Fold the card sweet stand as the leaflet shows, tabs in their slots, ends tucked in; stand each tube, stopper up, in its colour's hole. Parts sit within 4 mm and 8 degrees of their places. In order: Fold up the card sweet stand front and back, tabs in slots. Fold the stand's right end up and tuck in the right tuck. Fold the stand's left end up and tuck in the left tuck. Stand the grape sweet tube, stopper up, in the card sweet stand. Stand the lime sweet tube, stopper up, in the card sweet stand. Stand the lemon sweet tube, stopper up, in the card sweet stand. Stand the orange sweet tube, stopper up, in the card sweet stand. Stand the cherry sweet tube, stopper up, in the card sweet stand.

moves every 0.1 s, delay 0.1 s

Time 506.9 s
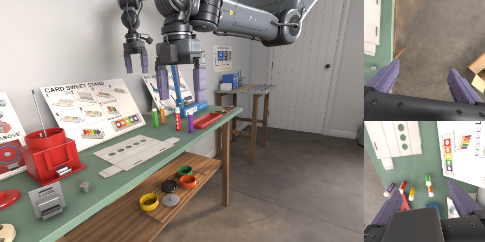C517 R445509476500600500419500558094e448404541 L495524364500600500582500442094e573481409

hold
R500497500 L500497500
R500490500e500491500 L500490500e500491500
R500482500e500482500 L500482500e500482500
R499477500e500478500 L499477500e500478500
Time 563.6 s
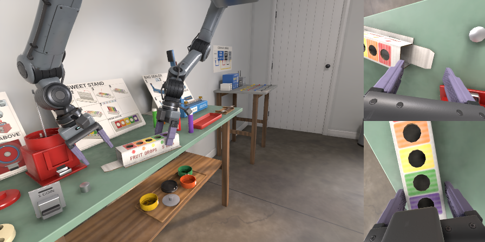C517 R473577427473594479439500579078e521487512 L425570390530593523426538444069e452452353

R500500499500500500460 L500513500500500500460
R500500499500500500490 L500514501
R500500500500500500490 L500514500
R500500500500500500490 L500512500
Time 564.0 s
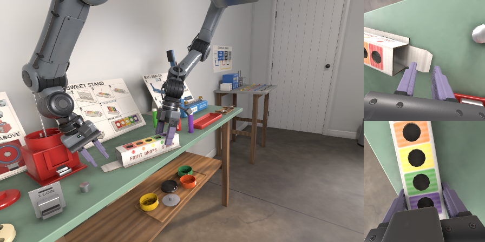C517 R473577427473594479439500579066e521487512 L425576391530593523426538444025e453456359

R500498500499500501500 L501510500
R501497500498500502500 L502509501
R501498501 L502507502
L501504502
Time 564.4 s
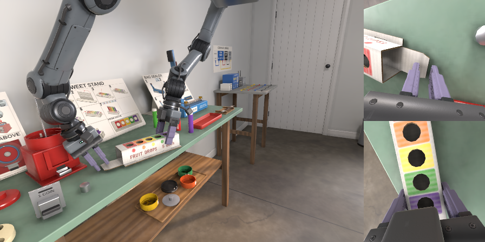C517 R473576427471593478439500579066e521487513 L426580391530593523426538444022e453459363

L501502501
L502501501
L504499503501499499500
L505496505502499497500
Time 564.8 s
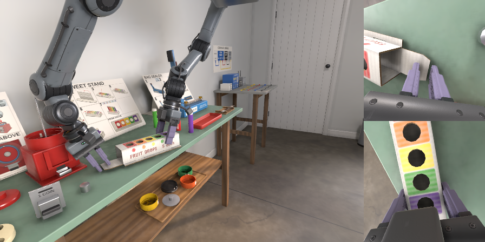C517 R473576427471593478439500579066e522487514 L427581392530592523426538444022e454460364

R499503500501500499500 L504493503504500495500
R499505499501500498500 L503491503505501494500
R499503499501500499500 L504490503503500496500
L506491505501500498500
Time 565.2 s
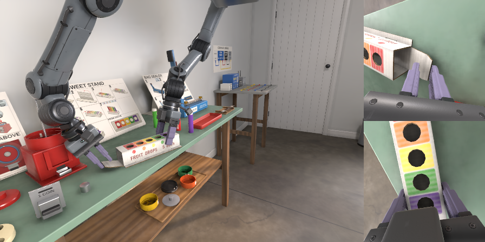C517 R473577427473594479439500579066e521487513 L428578393536589528429546446022e453460366

L506492503
L503494503
L502497501
hold
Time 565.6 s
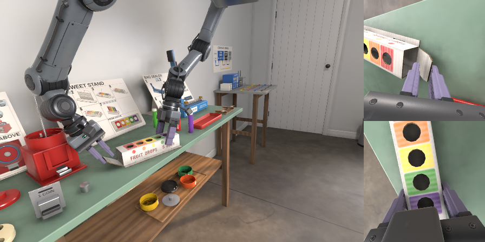C517 R473577427473594479439500579066e521487512 L430575394537588528430547446022e453458361

hold
L500500500500500500478
hold
hold
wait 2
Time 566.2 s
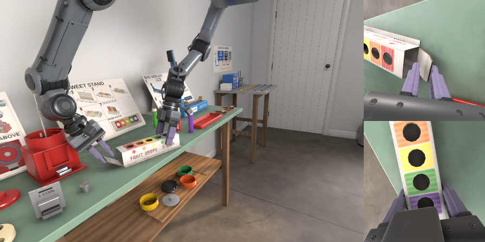C517 R473577427473594479439500579066e521487512 L430575394537589528430546446022e453458361

hold
hold
L500502499497500504500e500494489
L499503499493500508500
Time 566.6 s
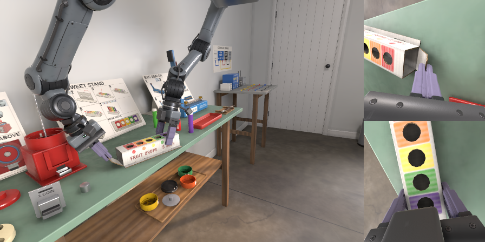C517 R473577427473594479439500579066e521487512 L430575394537588528430547446002e453458361

L499504499491501511500
L499505498490501513500
L499506498490501514500
L499507498490501513500
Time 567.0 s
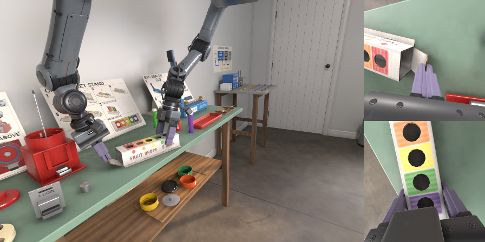C517 R473577427473594479439500579066e521487512 L429576394522596517424528441002e454454352

L499507499490500513500
L499507499490500513500
L500508499490501513500
L500508499490501513500
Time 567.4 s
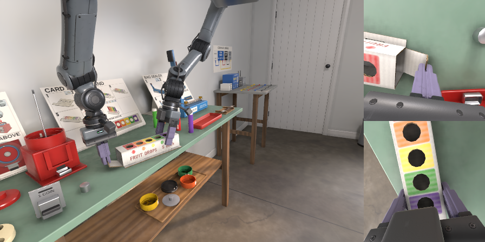C517 R473577427473594479439500579066e521487512 L428578393504600503421505439002e456455350

L500507500492501511500
L500505500494501508500
L500503500497501505500
hold
